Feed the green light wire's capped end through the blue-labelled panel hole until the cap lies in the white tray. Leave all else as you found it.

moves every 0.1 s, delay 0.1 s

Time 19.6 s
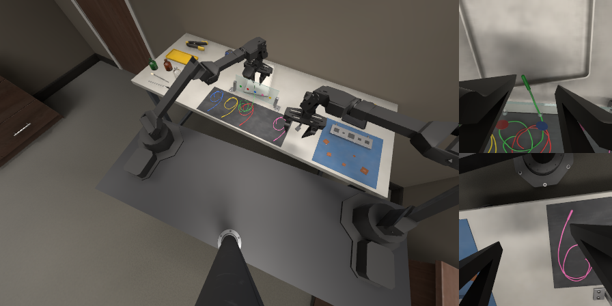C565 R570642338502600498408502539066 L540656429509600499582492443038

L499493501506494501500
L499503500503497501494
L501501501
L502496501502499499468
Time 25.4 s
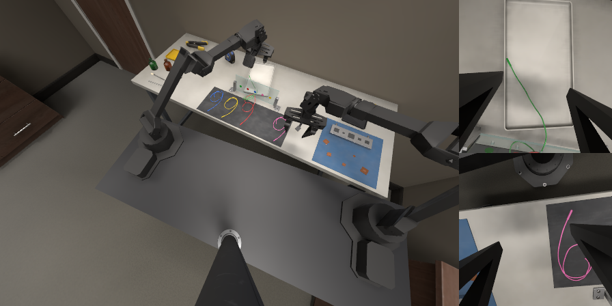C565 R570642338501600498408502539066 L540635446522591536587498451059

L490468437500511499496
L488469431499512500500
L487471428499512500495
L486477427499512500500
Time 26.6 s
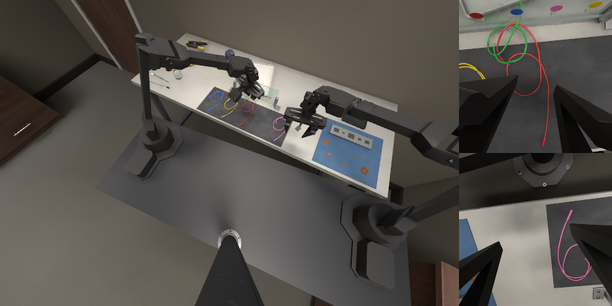C565 R570642338501600498408502539066 L529651396520596520566502425036

L497527487
L499516492500503500500
hold
hold
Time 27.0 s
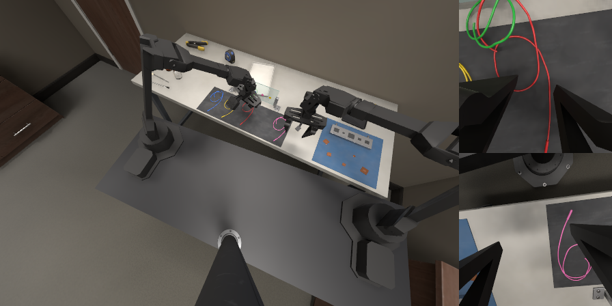C565 R570642338501600498408502539066 L528659392520596518563501423036

L501499499
L501500499500500500486
L503505502497496502500
L506512505494493504485
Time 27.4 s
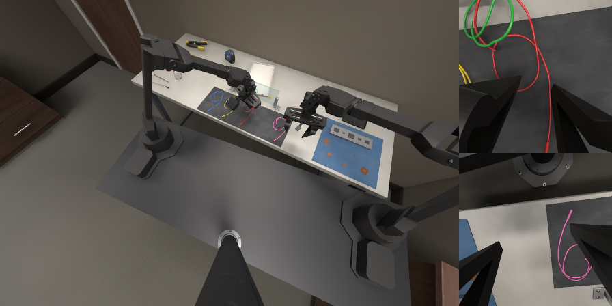C565 R570642338501600498408502539066 L528660392519597517563501423022

L507517506493491504500
L507518507494492503500
L505517505
L503514503
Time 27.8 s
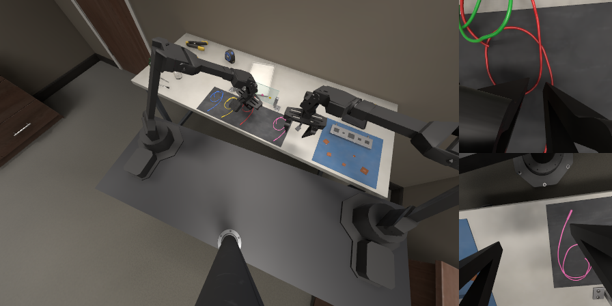C565 R570642338501600498408502539066 L528666393513598512569500427015

L503508503
L504502503500499499485
hold
hold
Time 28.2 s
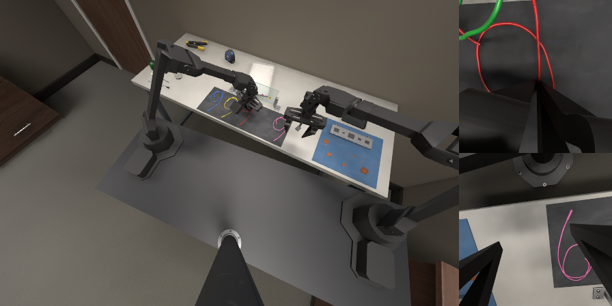C565 R570642338501600498408502539066 L529670392512599511570499428000

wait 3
L499488497502501497500
L497479489504502495500
L493478482505504494500
L492478476505506493500
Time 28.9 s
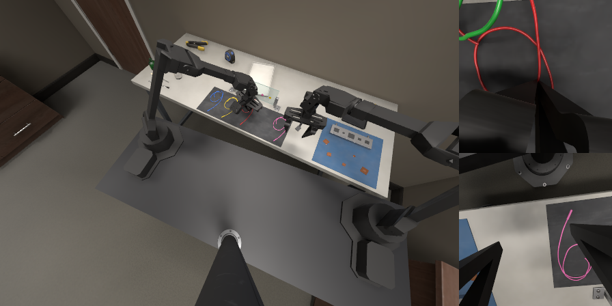C565 R570642338501600498408502539066 L527669391513599512569500428000

L494479478505507492500
L496480481505506492500
L498482487
hold
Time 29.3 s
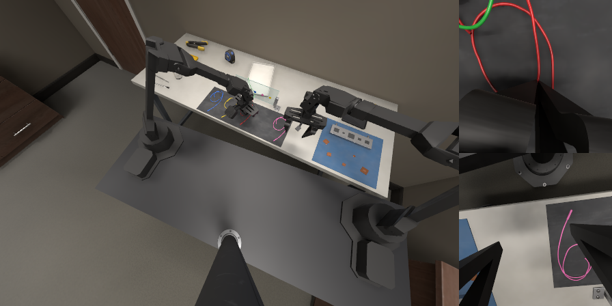C565 R570642338501600498408502539066 L524669385516598514565500424000

hold
L505482500502501495500
hold
hold
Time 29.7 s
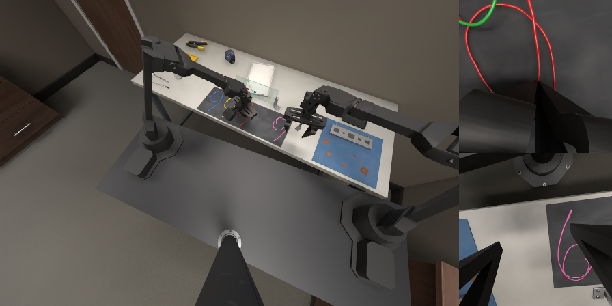C565 R570642338501600498408502539066 L523669383517597514564500423000

hold
hold
hold
L506483501502501496517
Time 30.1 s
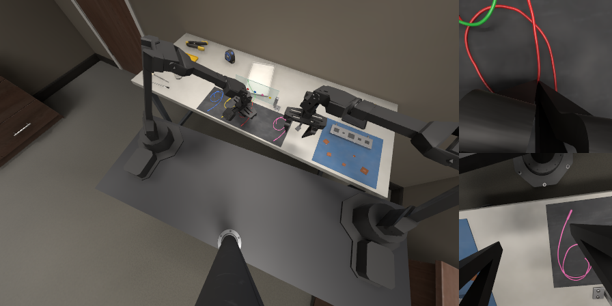C565 R570642338501600498408502539066 L523669383518597514564500423000

hold
hold
hold
L506481501
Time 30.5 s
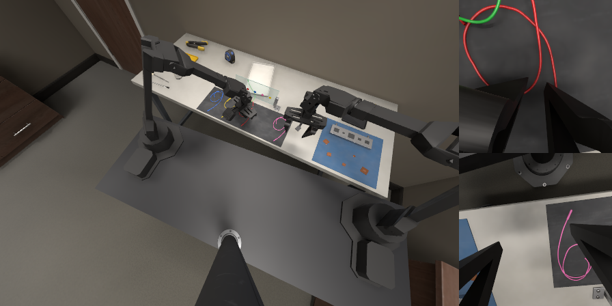C565 R570642338501600498408502539066 L523669383518597515563500423017

L507473501
L508463501502500495504
L508449502
L510438504503500493508
L510429511504499492500
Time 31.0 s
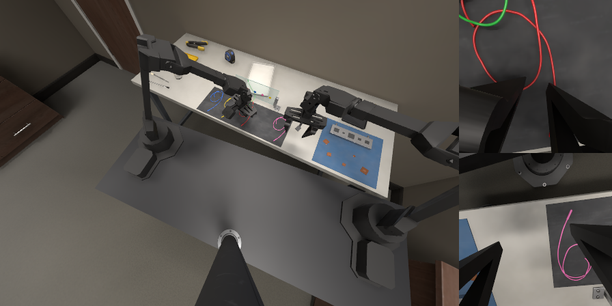C565 R570642338501600498408502539066 L523664383517597515564501423028

L511426520507498489510
L512428533510496485500
L513433544514495482509
L514438551516494479500
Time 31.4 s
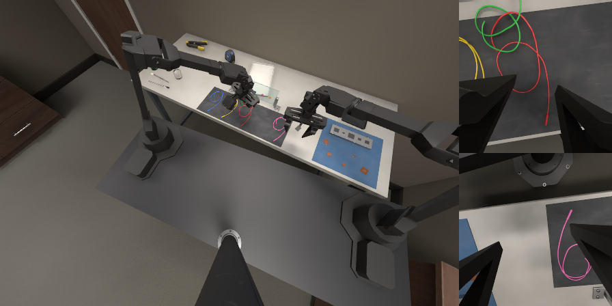C565 R570642338501600498408502539066 L525647389524595522566500425048

L515440555518494478510
L514442555518494478500
L512443554518494479506
L511446548516495480500
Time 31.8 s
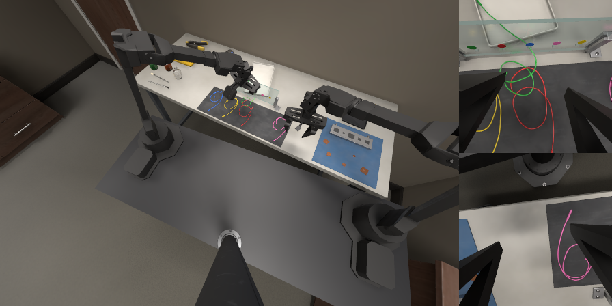C565 R570642338501600498408502539066 L528637405538584538570500429064

L509450541515496482500
L508457532512497486500
L507463524509498489500
L506469516507499491500
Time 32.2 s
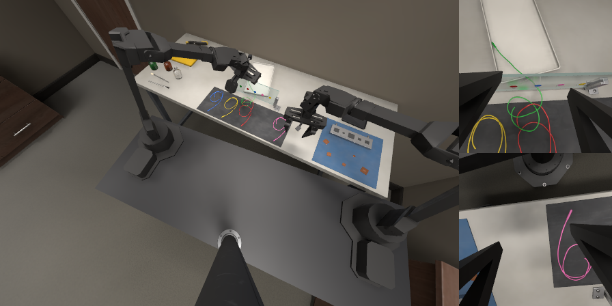C565 R570642338501600498408502539066 L529631414545576547573499432064

L504474510505499493500
hold
hold
hold
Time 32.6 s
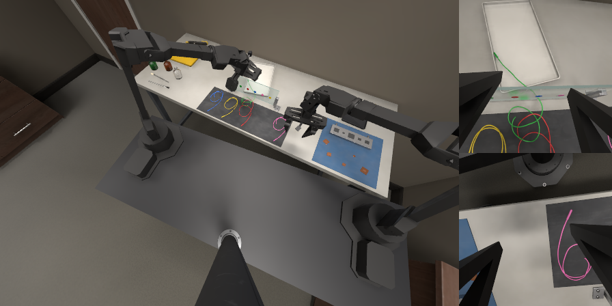C565 R570642338501600498408502539066 L530629417547573550574499432064

L503479503
hold
hold
hold
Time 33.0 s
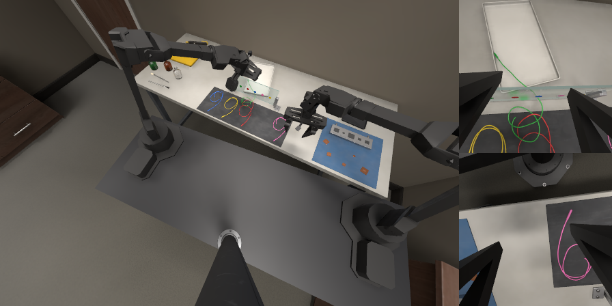C565 R570642338501600498408502539066 L530629417547573550574499432064

hold
hold
hold
hold
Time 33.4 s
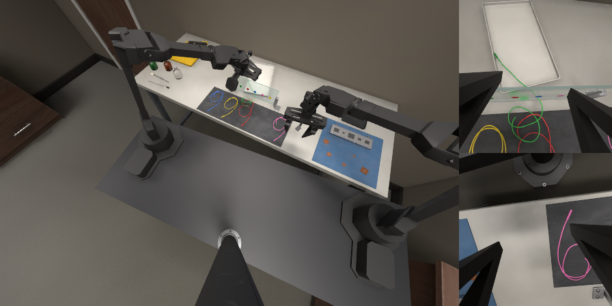C565 R570642338501600498408502539066 L530629417547573550574499432064

done
